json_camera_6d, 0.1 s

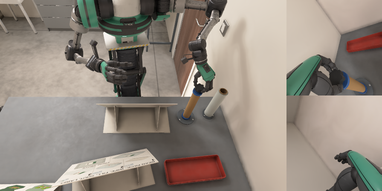R -67 -112 704, 99 5 -13, -14 49 -86, 96, tips 15 -12 123, 21 106 124, 4 106 125, -13 107 122, -28 104 102. L 300 -45 891, -3 60 80, -63 -64 45, 37, tips 19 -21 124, 23 -74 126, 5 -73 125, -10 -41 57, -22 -41 51. Base. Camera 987, 4 -60 -80
{"right": {"position": [-0.067, -0.112, 0.704], "rotation": [-0.018, -0.873, -0.488, -0.138, 0.485, -0.864], "gripper": 0.096, "thumb": [0.015, -0.012, 0.123], "index": [0.021, 0.106, 0.124], "middle": [0.004, 0.106, 0.125], "ring": [-0.013, 0.107, 0.122], "little": [-0.028, 0.104, 0.102]}, "left": {"position": [0.300, -0.045, 0.891], "rotation": [-0.779, 0.486, -0.397, -0.626, -0.637, 0.449], "gripper": 0.037, "thumb": [0.019, -0.021, 0.124], "index": [0.023, -0.074, 0.126], "middle": [0.005, -0.073, 0.125], "ring": [-0.010, -0.041, 0.057], "little": [-0.022, -0.041, 0.051]}, "base": [0.000, 0.000, 0.000]}

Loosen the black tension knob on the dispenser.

{"right": {"position": [-0.067, -0.112, 0.704], "rotation": [-0.018, -0.873, -0.488, -0.137, 0.485, -0.864], "gripper": 0.096, "thumb": [0.015, -0.012, 0.123], "index": [0.021, 0.106, 0.124], "middle": [0.004, 0.106, 0.125], "ring": [-0.013, 0.107, 0.122], "little": [-0.028, 0.104, 0.102]}, "left": {"position": [0.301, -0.044, 0.890], "rotation": [-0.364, 0.736, -0.571, -0.931, -0.312, 0.190], "gripper": 0.022, "thumb": [0.021, -0.065, 0.105], "index": [0.021, -0.049, 0.118], "middle": [0.005, -0.050, 0.116], "ring": [-0.010, -0.043, 0.056], "little": [-0.021, -0.041, 0.051]}, "base": [0.000, 0.000, 0.001]}
